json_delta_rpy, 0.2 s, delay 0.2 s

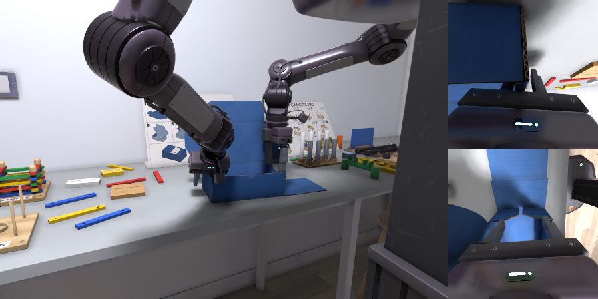R 419 -42 82, -1 0 -100, -100 1 1, 80. L 466 182 31, 62 5 -78, 5 99 11, 32. Base. Camera -315 376 302, 93 -31 -21, -32 -95 1

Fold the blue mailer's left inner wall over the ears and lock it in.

{"right": {"grip": 0.74}, "left": {"position": {"x": -0.2, "y": -0.5, "z": -0.4}, "grip": 0.28}, "base": {"forward": 0.0, "left": 0.3, "turn_left": 0.0}}
